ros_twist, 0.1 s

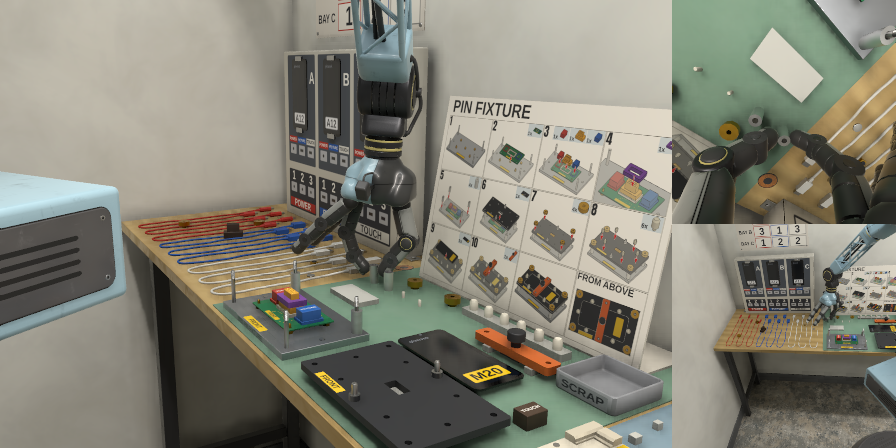R 784 4 34, -1 6 -100, -13 99 7, 13, tips 0 -19 176, 30 125 157, 0 17 178, -30 124 157. Base. Camera -135 -482 350, 83 50 -23, 52 -85 0

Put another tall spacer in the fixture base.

twist: {linear: {x: 0.000, y: 0.000, z: 0.000}, angular: {x: 0.00, y: 0.00, z: 0.00}}
gripper: {position: 0.000}
thumb: {thumb_x: 0.000, thumb_y: 0.033, thumb_z: -0.015}
index: {index_x: 0.000, index_y: -0.025, index_z: 0.020}
middle: {middle_x: 0.000, middle_y: -0.047, middle_z: -0.020}
ring: {ring_x: 0.000, ring_y: -0.030, ring_z: 0.025}
cmd_vel: {linear: {x: 0.000, y: 0.000}, angular: {z: 0.00}}
